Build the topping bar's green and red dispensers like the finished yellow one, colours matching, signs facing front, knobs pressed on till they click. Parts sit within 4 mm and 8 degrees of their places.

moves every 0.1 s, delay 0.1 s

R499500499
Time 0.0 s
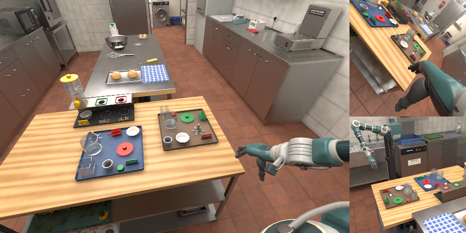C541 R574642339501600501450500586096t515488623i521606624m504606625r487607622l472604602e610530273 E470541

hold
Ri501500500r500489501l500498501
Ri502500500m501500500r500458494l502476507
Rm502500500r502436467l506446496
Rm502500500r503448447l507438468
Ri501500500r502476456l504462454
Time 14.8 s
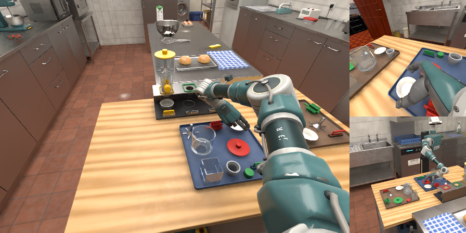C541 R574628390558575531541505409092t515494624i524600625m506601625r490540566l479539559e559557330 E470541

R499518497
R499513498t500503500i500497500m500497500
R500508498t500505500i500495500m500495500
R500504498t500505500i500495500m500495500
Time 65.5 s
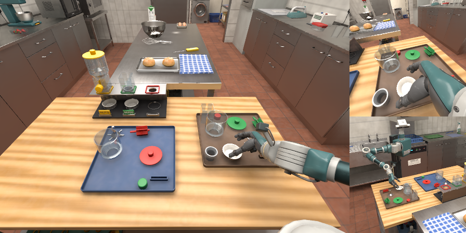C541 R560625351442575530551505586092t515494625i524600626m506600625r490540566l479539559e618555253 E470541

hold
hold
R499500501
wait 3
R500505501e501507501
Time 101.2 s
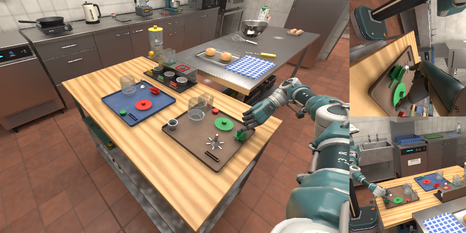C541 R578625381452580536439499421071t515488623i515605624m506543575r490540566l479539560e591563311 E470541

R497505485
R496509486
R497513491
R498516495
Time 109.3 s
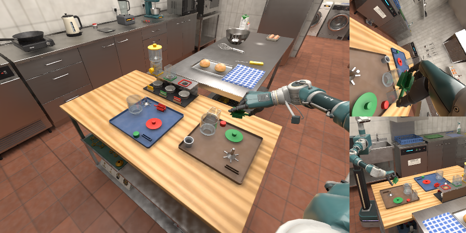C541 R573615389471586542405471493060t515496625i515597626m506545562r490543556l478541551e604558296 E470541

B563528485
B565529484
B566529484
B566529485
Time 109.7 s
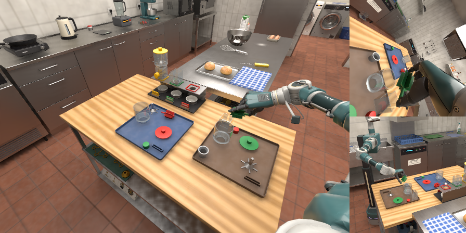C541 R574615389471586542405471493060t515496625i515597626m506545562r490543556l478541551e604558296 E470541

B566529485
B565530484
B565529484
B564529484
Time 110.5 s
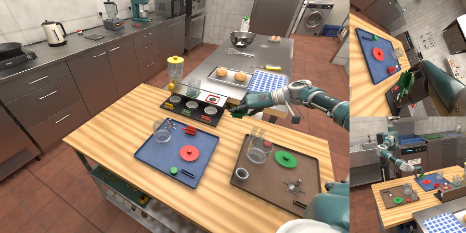C541 R574615389471586543405471493060t515496625i515597626m506545562r490543556l478541551e604558296 E470541

B557526486
B555525487
B553524487
B550522488
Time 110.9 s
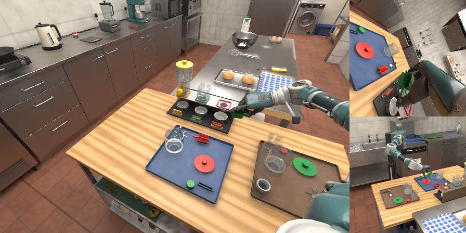C541 R574615389471586543405471493060t515496625i515597626m506545562r490543556l478541551e604558296 E470541

B548521489
B545520490
B541519490
B537517491
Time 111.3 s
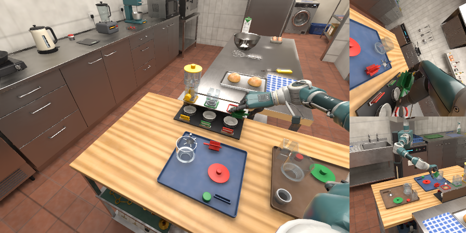C541 R574615389471586542405471493060t515496625i515597626m506545562r490543556l478541551e604558296 E470541

B534516492
B531514493
B527512493
B523510494
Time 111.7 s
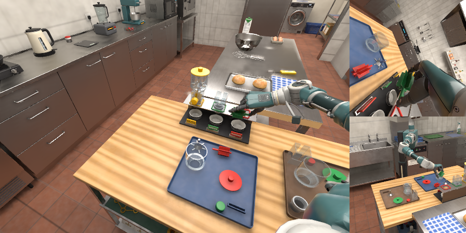C541 R574615389471586543405471493060t515496625i515597626m506545562r490543556l478541551e604558296 E470541

B519509495
B515507497
B510505498
B506503499
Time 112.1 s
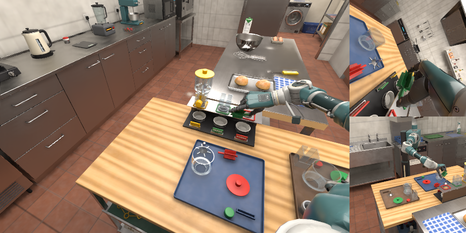C541 R574615389471586542405471493060t515496625i515597626m506545562r490543556l478541551e604558295 E470541

hold
hold
hold
E490500
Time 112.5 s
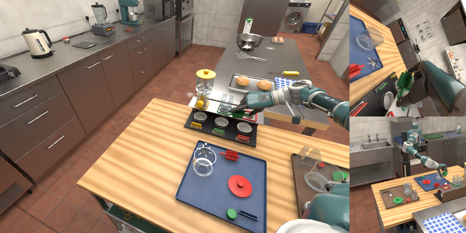C541 R574615389471586543405471493060t515496625i515597626m506545562r490543556l478541551e604558296 E470541

E465501
E432502
E400503
E382503
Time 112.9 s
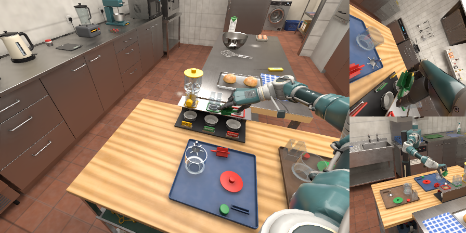C541 R555615396466586539406471482060t515496625i515597626m506545562r490543556l478541551e596558307 E463541

E381503
E399503
E433502
hold
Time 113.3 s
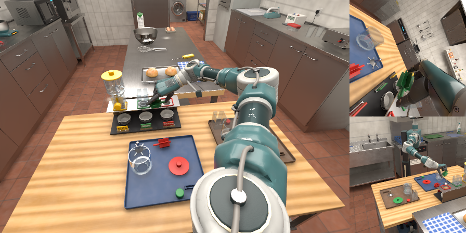C542 R471614403452586519425471441060t515496625i515597626m506545562r490543556l478541551e548557342 E436542

hold
hold
hold
hold
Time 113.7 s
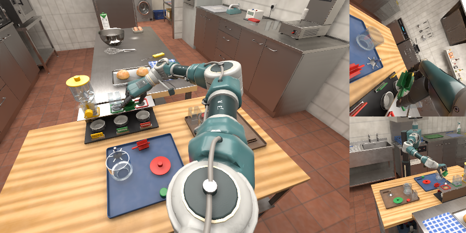C542 R450614398450586513433471432060t515496625i515597626m506545562r490543556l478541551e534557348 E429542

hold
R497496498507489501500
R493493498514477502500
R491491498517472503500
R491490497517472503500
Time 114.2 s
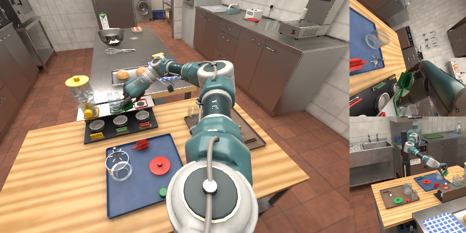C542 R447613398445583513449479417060t515496625i515597626m506545562r490543556l478541551e529558349 E429542

R492490496517472502500
R493489495517472502500
R493490495516472502500
R493490495516472502500
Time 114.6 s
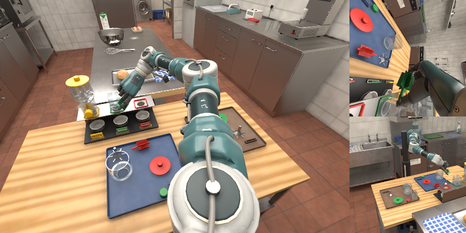C542 R444609397438578509487501401060t515496625i515597626m506545562r490543556l478541551e518558350 E429542

R492490494517472502500
R492489494517472502500
R492489495516472502500
R492489496516472502500
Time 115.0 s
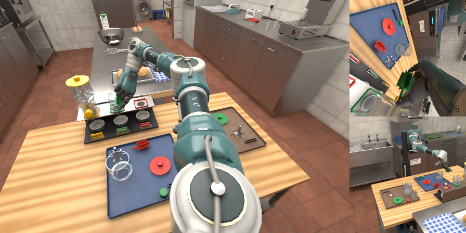C542 R440605396433575501527525407060t515496625i515597626m506545562r490543556l478541551e509556351 E429542

R492488497516472502500
R492488498516472502500
R492487500516472502500e481487496
R493487501516472502500
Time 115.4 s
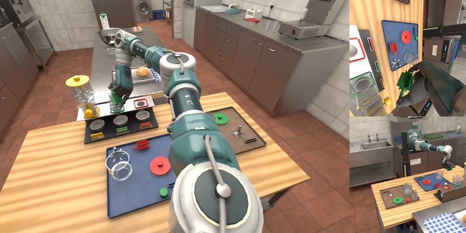C542 R437600395433573490559545433060t515496625i515597626m506545562r490543556l478541551e502553350 E429542

R493486503516472502500
R493487504516471502500
R494487506516471501500
R495488506516471501500
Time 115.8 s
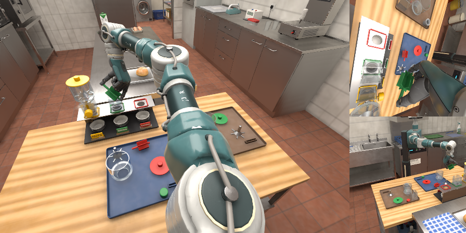C542 R434595397437575479577558474060t515496625i515597626m506545562r490543556l478541551e497548349 E429542

R495488508516472501500
R496489509516472501500
R495490510516471501500
R494492511516471501500
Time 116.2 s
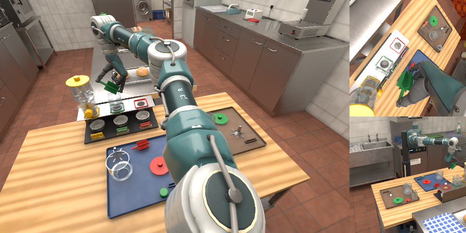C542 R432591401446580472578559520060t515496625i515597626m506545562r490543556l478541551e496544349 E429542

R493495512515471501500
R493499512515472500500
R493503511516472500500
R494506510516471500500
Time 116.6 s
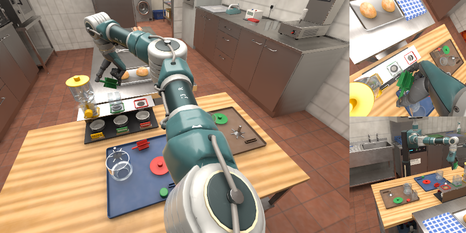C542 R429590407458586470560551562060t515496625i515597626m506545562r490543556l478541551e496543348 E429542

R495509509515471500500
R495511508515472500500
R495513506515472500500
R496514505516471499500
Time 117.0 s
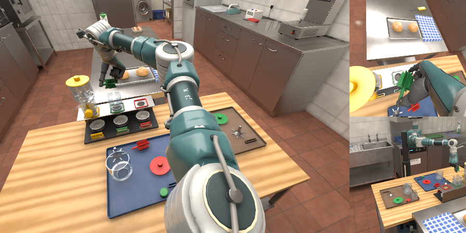C542 R427594412470592475528534590060t515496625i515597626m506545562r490543556l478541551e500546349 E429542

R497515503516471499500
R498516501515472499500e516508502
R499516499515472499500e518507501
R500515498514474499500e516507501
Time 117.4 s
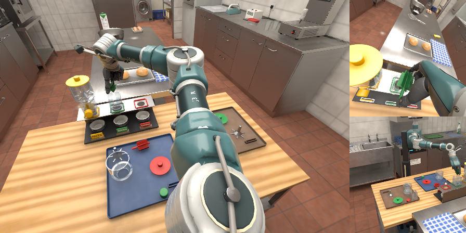C542 R425602414481597486488512599060t515496625i515597626m506545562r490543556l478541551e507549350 E429542

R501510497509484500500
R501504498504494500500
hold
hold
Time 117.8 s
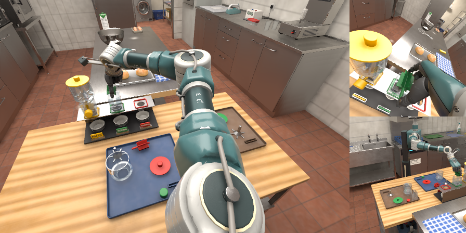C542 R425605415484599493468501595060t515496625i515597626m506545562r490543556l478541551e512551351 E429542

hold
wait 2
R501498499
hold
hold
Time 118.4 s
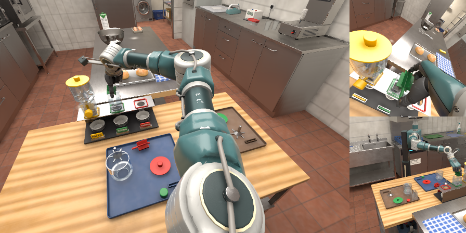C542 R425605415484599493469502595060t515496625i515597626m506545562r490543556l478541551e512551351 E429542

hold
R501500498
R503502498500501500500
R503503498501502500500
R503504498
R501505498
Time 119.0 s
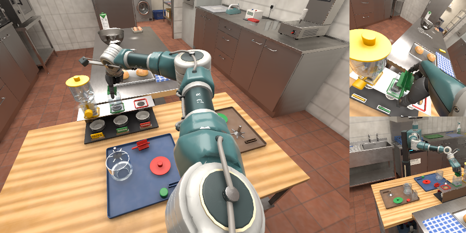C542 R426606415484599494470501595060t515496625i515597626m506545562r490543556l478541551e513551351 E429542

R501505499
R500504499
R501504498
R501505498
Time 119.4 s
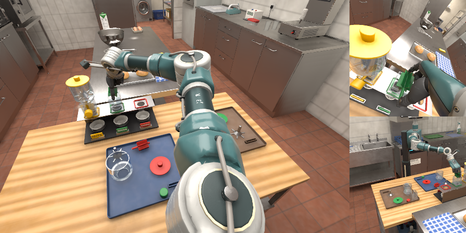C542 R426609415484599494470501595060t515496625i515597626m506545562r490543556l478541551e513552351 E429542

R501505498
R501505498
R501504498
R501504498
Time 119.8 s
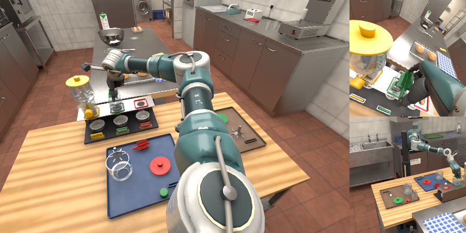C542 R426611415484599494470501595060t515496625i515597626m506545562r490543556l478541551e512552351 E429542

R501505498
R501505498
R501505498
R501504498
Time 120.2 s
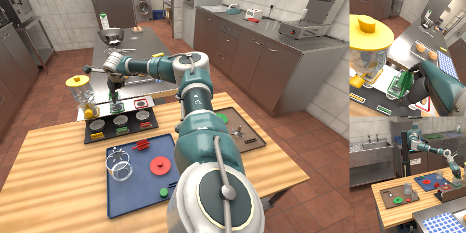C542 R426614415484599494470501595060t515496625i515597626m506545562r490543556l478541551e512553351 E429542

R501504499
R501504499
R501505498
R501505498
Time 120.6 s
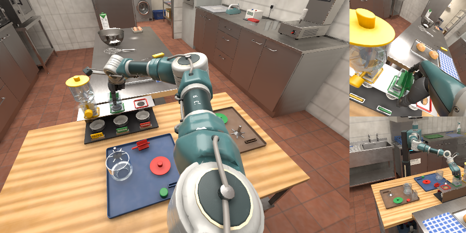C542 R426616415484599494470501595060t515496625i515597626m506545562r490543556l478541551e512553351 E429542

R501505498
R501504498
R501504498
R501505498
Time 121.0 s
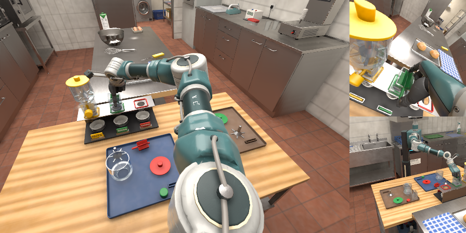C542 R426618415484599494470501595060t515496625i515597626m506545562r490543556l478541551e511554351 E429542

R501505498
R501504498
hold
hold
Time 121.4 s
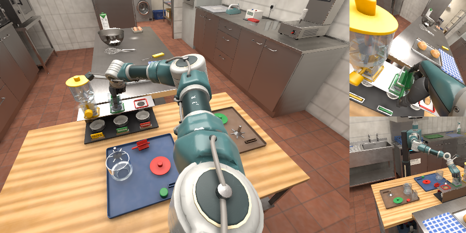C542 R426621415484599494470501595060t515496625i515597626m506545562r490543556l478541551e511554351 E429542

hold
R501498498t501505501i500495501
Rt500499500i500499500
R501498498i500501500
Rt500499500i500502500
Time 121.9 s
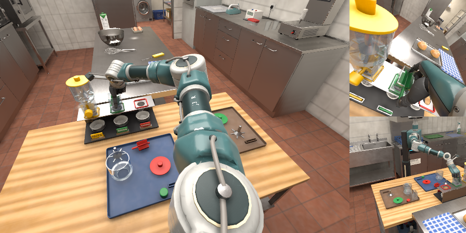C542 R426621415484599494470501595061t515495625i515598626m506545562r490543556l478541551e511554351 E429542

Rt500499500i500502500
R501497498t500498499i500502499
R501491499
R501485499t500498499m500499502r500499502l500499501
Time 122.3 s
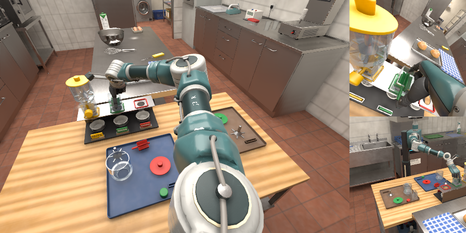C542 R426620415484599494470501595064t515493625i515599626m506545562r490543556l478541551e511554351 E429542

R501480498t500497500i500502500m500499506r500498504l500499503
R501477498t500500501i499500500m500499509r501497505
R500477498t501497499i500504499m500500508r500499506l501499506
R500482498t500497499m500500505
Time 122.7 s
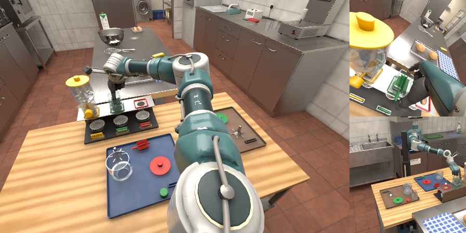C542 R426613415484599494470501596067t515491624i515602625m506543568r490541559l478540553e512553351 E429542

R500489498m500500503r500500504l500500503
Rl500500502
Rr500500502
R501499498
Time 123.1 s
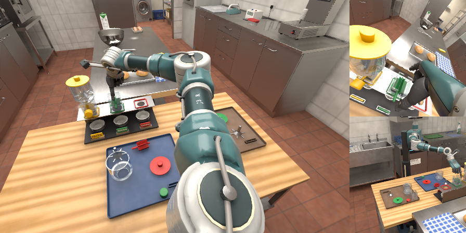C542 R426608415484599494470501595072t515488623i515606624m506543574r490540565l478540558e513552351 E429542

Rr500500501
Ri501500500m500500504
Ri504500500m499505523
Ri507501500m498528544
Ri507502499m498552544
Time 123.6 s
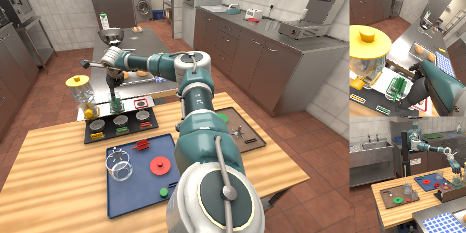C542 R426608415484599494470501595071t515487623i518603625m506544588r490540566l478540559e513552351 E429542

Rm498552527
Rm503538508l501499501
Rm502518501
hold
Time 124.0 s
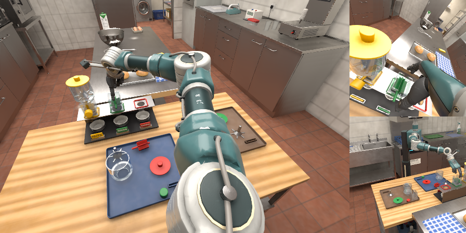C542 R426608415484599494470501595096t515487623i523602626m505601626r490540566l479539560e513552351 E429542

hold
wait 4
R509495496501503501500t500510502i500498500m500496500
R517490494502506502500t500515502i500492500m500490500
R526483494503508502500t500516501i500492499m500489499
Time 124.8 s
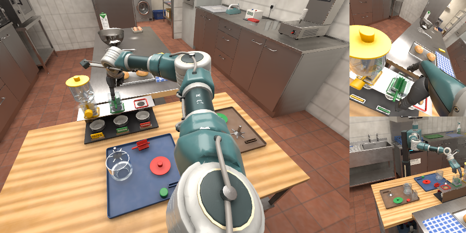C542 R427608415484599495472500596096t515489623i523601626m506605626r490540566l479539560e514552351 E429542

R530479494503510502500t500511500m500489500
R536474494503513502500t500503500i501493499m500489500
R540472492504515502500t500503500i501495500m501495500
R546478488504516501500i500495500m501495500
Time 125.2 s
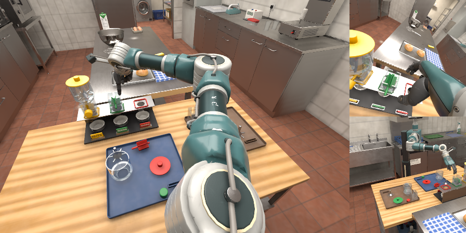C542 R439600413480598502486495599071t515505625i523591625m506591625r490540566l479539560e527554349 E429542

R550489484503517501500t500505500i499500500m500501500l500500499
R552502480502517501500t500500499i500499500m500498500e537517486
R550513478502517501500t500501500i500497500m500498500e536519484
R546522476501517500500t500506500i500495500m500495500r500500498l500501499e534517483
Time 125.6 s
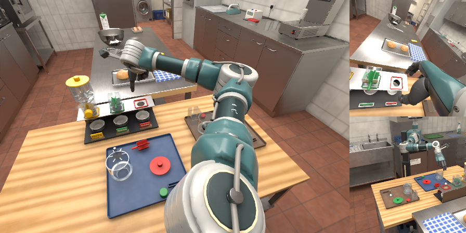C542 R458594408479597512511490599064t515509625i523587625m506588625r490540566l479539559e543559345 E429542

R543526475501517500500t500499500i500499500m500499500r499500500l500500501e530513483
R543529475500517500500t500499500i500502500r500500501l500500501e527511483
R543529475499517500500r500500501e524510483
R543528476498517499500i500501500e525509482
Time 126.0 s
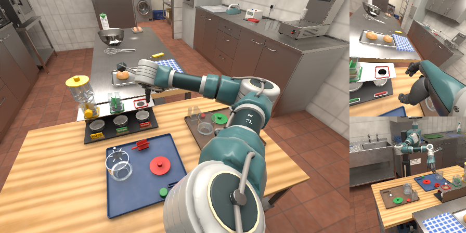C542 R477604399482596519535488593061t515509624i524585625m506585625r490540566l479539560e556565337 E429542

R543527476498516499500t500499500e522507482
R543526476497516499500e522507481
R544525475497517499500e520505481
R544524475496517499500e520496482
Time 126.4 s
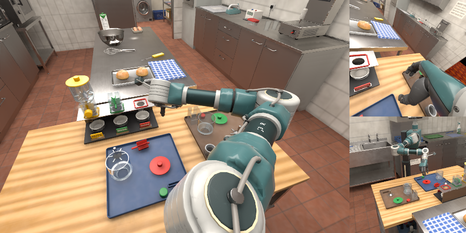C542 R495616389487597521556490582063t515508624i524586625m506586625r490540566l479539560e565569330 E429542

R544523476496517499500e518492483
R544522477495517499500e517487484
R544521476494517498500e517490483
R544521476494516498500e516488483
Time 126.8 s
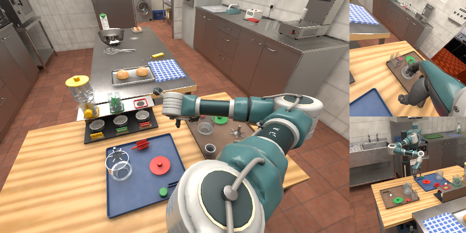C542 R514626380493598518574494567063t515508624i524586625m506586625r490540566l479539560e574566322 E429542

R543521477493516499500e514487484
R541520479493515499500e512490485
R537519481493514499500e508491489
R532517483494513499500e505490493
